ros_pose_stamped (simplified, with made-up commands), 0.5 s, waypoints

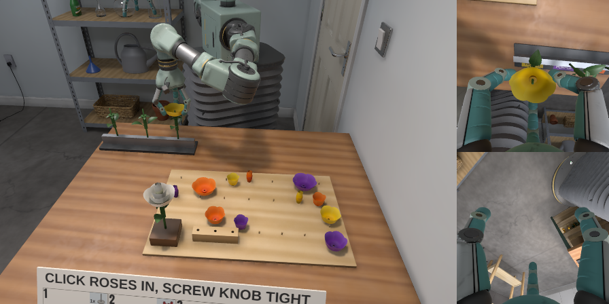R 348 -400 343, 0 0 -100, 0 100 0, 142, tips 0 -82 147, 71 41 147, -71 41 147. L 342 340 167, -2 -1 -100, 98 17 -2, 60, tips 0 37 146, 33 -20 146, -33 -19 146. Base. Camera 492 1307 672, -28 -76 -58, -94 34 0
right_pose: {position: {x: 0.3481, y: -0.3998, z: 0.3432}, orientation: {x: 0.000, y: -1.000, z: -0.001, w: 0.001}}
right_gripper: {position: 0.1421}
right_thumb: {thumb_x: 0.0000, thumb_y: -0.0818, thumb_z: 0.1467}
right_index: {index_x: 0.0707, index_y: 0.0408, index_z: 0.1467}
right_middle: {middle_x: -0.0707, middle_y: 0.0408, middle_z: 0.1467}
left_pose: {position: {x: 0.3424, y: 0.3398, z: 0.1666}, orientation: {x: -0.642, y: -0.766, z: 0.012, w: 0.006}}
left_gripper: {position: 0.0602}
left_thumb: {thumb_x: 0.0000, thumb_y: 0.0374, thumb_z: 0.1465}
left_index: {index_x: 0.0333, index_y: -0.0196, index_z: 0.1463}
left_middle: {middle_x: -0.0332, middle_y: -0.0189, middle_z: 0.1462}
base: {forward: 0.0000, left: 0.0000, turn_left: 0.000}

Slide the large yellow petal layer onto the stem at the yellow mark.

right_pose: {position: {x: 0.3480, y: -0.3997, z: 0.3433}, orientation: {x: 0.000, y: -1.000, z: -0.001, w: 0.000}}
left_pose: {position: {x: 0.3436, y: 0.3398, z: 0.1584}, orientation: {x: -0.642, y: -0.766, z: 0.011, w: 0.005}}
left_gripper: {position: 0.0613}
left_thumb: {thumb_x: 0.0000, thumb_y: 0.0395, thumb_z: 0.1465}
left_index: {index_x: 0.0344, index_y: -0.0206, index_z: 0.1464}
left_middle: {middle_x: -0.0343, middle_y: -0.0200, middle_z: 0.1462}
